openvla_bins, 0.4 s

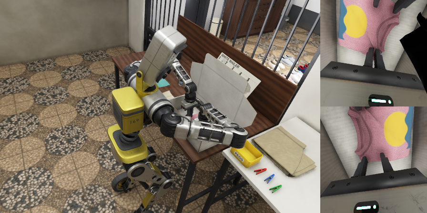R 249 141 1432, -4 61 79, 86 -38 34, 38. L 196 60 1496, 6 82 57, -86 33 -38, 7. Base. Camera 1824, 8 -76 -64

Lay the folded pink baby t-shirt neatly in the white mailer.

127 134 133 128 128 128 88 128 128 128 128 128 128 18 128 128 128
